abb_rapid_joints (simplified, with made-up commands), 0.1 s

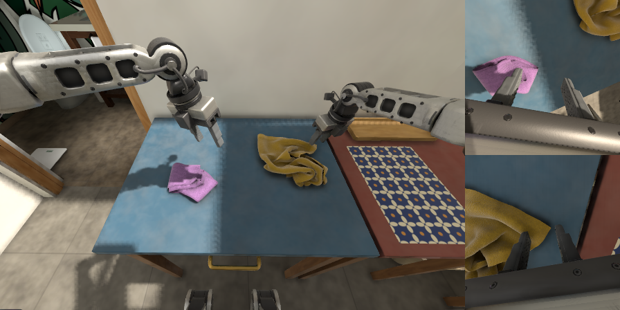R joints 77 40 -98 55 -85 62 -5, 583 -318 156, 14 10 -99, 34 -94 -5, 39. L joints 89 33 -92 97 -84 74 32, 453 64 289, 0 -26 -96, -51 -83 23, 61. Torso joints 437. Base. Head 0 50. Camera 117 0 623, 64 0 -77, 0 -100 0
T_ROB_R: MoveAbsJ [77.4,39.6,-97.6,55.4,-85.5,62.3,-4.8], v10, fine, tool0;
T_ROB_R: g_MoveTo 39.0;
T_ROB_L: MoveAbsJ [88.9,33.3,-91.6,97.3,-84.3,74.3,32.1], v10, fine, tool0;
T_ROB_L: g_MoveTo 60.8;
Set_torso [436.8];
Set_base [0.0,0.0,0.0];
Set_head [0.1,49.9];

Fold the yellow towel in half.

T_ROB_R: MoveAbsJ [75.0,38.0,-97.5,52.5,-85.4,60.3,-6.2], v150, fine, tool0;
Set_base [-0.1,0.0,0.0];
Set_head [0.0,49.9];
